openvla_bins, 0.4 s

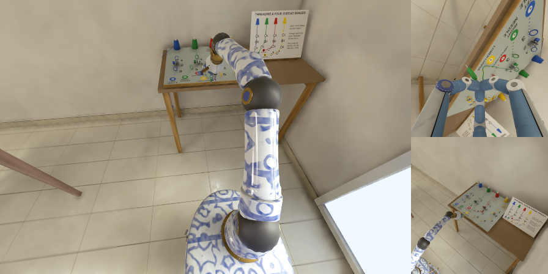R 34 -350 814, -11 1 99, -13 -99 0, 0, tips 0 -6 135, 7 4 135, -6 4 136. Base. Head -6 51. Camera 1296, 0 -62 -78

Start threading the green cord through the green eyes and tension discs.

128 110 106 128 128 128 1 128 128 128 128 128 128 128 128 128 128 128 128 128 128
